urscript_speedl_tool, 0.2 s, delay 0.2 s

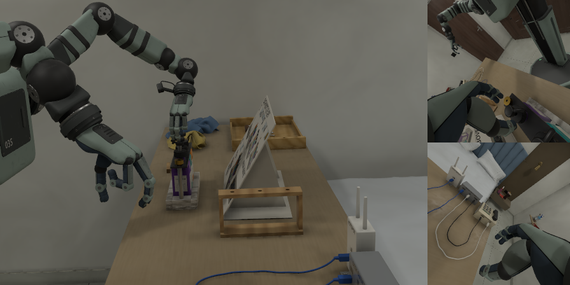R -150 295 815, -1 100 0, 96 1 -30, 55, tips 12 6 104, 20 73 105, 5 73 106, -8 34 56. L -120 395 1589, 0 100 0, 15 0 99, 46, tips 13 -10 104, 20 -68 105, 5 -69 105, -8 -34 55. Base. Camera 603, -1 26 97, 100 5 0

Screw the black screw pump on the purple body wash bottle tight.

speedl(in_tool([0.002, -0.002, -0.001, 0.00, 0.00, 0.00]), a=5) # right
rq_move(81) # right
set_thumb([0.000, 0.000, 0.000]) # right
set_index([0.000, 0.000, 0.000]) # right
set_middle([0.000, 0.000, 0.000]) # right
set_ring([0.000, 0.000, 0.000]) # right
speedl(in_tool([-0.001, -0.001, 0.005, 0.01, -0.01, -2.02]), a=5) # left
rq_move(109) # left
set_thumb([0.000, 0.000, 0.000]) # left
set_index([0.000, 0.000, 0.000]) # left
set_middle([0.000, 0.000, 0.000]) # left
set_ring([0.000, 0.000, 0.000]) # left
set_base([0.000, 0.000, 0.00])
